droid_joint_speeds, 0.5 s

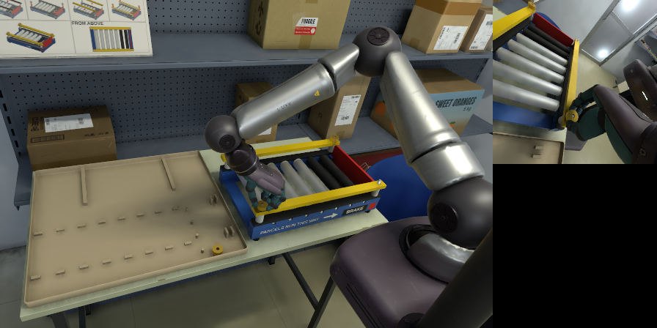R joints 1 65 63 100 121 -98 11, 381 186 127, 0 -1 -100, -28 -96 1, 17, tips 16 31 124, 22 63 126, 5 62 125, -10 43 56, -22 42 51. Torso joints 670. Base. Camera -156 539 710, 71 -38 -59, -39 -91 13

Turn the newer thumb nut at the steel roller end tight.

[0.08, 0.03, -0.02, -0.14, 0.29, 0.06, 0.37, 0.98, 0.000, 0.000, 0.000, 0.000, 0.000, 0.000, 0.000, 0.000, 0.000, 0.000, 0.000, 0.000, 0.000, 0.000, 0.000, 0.000, 0.000, 0.000, 0.000]
